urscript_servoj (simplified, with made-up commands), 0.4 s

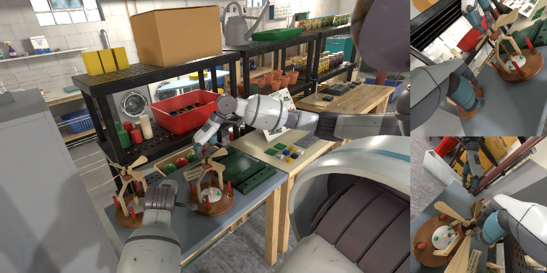R joints 86 25 -58 91 77 -71 -41, 764 65 1015, 24 1 -97, -2 100 1, 3, tips 21 41 153, 24 73 155, 9 56 79. L joints 30 49 -11 123 39 -57 6, 662 291 928, 33 2 -94, -85 45 -28, 16, tips 21 -33 153, 23 -84 155, 9 -54 93. Torso joints 485. Base. Camera 1 453 1546, 79 -42 -46, -52 -85 -11
right: servoj([1.4977, 0.4304, -1.0175, 1.5883, 1.3479, -1.2355, -0.7116])
right: rq_move(249)
right: set_thumb([0.021, 0.041, 0.153])
right: set_index([0.024, 0.073, 0.155])
right: set_middle([0.009, 0.056, 0.079])
left: servoj([0.5158, 0.8569, -0.1975, 2.1535, 0.6783, -1.0017, 0.1000])
left: rq_move(222)
left: set_thumb([0.021, -0.033, 0.153])
left: set_index([0.023, -0.084, 0.155])
left: set_middle([0.009, -0.054, 0.093])
set_torso([0.485])
set_base([0.000, 0.000, 0.0000])

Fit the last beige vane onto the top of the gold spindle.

right: rq_move(235)
right: set_thumb([0.021, 0.037, 0.153])
right: set_index([0.023, 0.080, 0.155])
right: set_middle([0.009, 0.054, 0.087])
left: rq_move(221)
left: set_thumb([0.022, -0.033, 0.153])
